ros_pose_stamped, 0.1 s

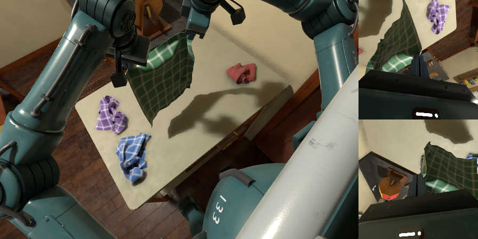R 516 -164 1168, 42 1 -91, -65 71 -29, 1. L 521 40 1177, 44 0 -90, 64 71 31, 2. Base. Camera 153 85 1505, 41 -17 -90, -56 -83 -9
right_pose: {position: {x: 0.5161, y: -0.1636, z: 1.1684}, orientation: {x: -0.375, y: 0.902, z: -0.076, w: 0.199}}
right_gripper: {position: 0.0014}
left_pose: {position: {x: 0.5208, y: 0.0397, z: 1.1768}, orientation: {x: 0.373, y: 0.900, z: 0.085, w: 0.207}}
left_gripper: {position: 0.0018}
base: {forward: 0.0000, left: 0.0000, turn_left: 0.000}

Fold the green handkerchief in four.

right_pose: {position: {x: 0.5160, y: -0.1636, z: 1.1683}, orientation: {x: -0.375, y: 0.902, z: -0.077, w: 0.200}}
right_gripper: {position: 0.0000}
left_pose: {position: {x: 0.5207, y: 0.0397, z: 1.1767}, orientation: {x: 0.373, y: 0.900, z: 0.086, w: 0.207}}
left_gripper: {position: 0.0000}
base: {forward: 0.0001, left: -0.0001, turn_left: 0.000}
